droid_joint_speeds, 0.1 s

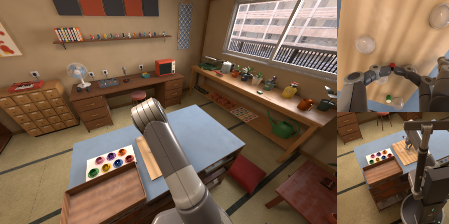R joints -26 47 -30 100 20 49 21, 623 36 48, 0 0 -100, 57 -82 0, 4, tips 0 -16 158, 30 116 164, 0 11 161, -30 118 162. Torso joints 791. Base. Camera 24 135 854, 77 -20 -61, -25 -97 0

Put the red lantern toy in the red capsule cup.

[-0.22, -0.16, -0.11, 0.02, -0.13, 0.17, 0.14, 1.00, 0.000, 0.000, 0.000, 0.000, 0.000, 0.000, 0.000, 0.000, 0.000, 0.000, 0.000, 0.000, 0.000, 0.000, 0.000, 0.00]
